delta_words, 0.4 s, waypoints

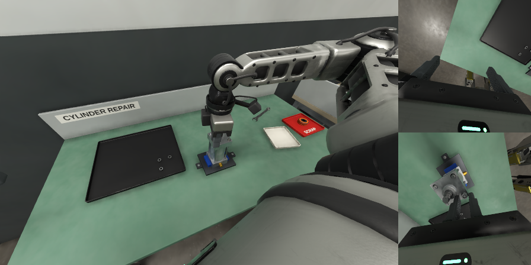R 51 315 281, 0 100 0, 9 0 -100, 20. L -408 221 77, 0 100 0, 84 0 54, 110. Base. Head -33 45. Camera 474, 0 71 71, 100 0 0

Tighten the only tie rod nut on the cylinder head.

R near 3 ccw 18 L right 0 E501500
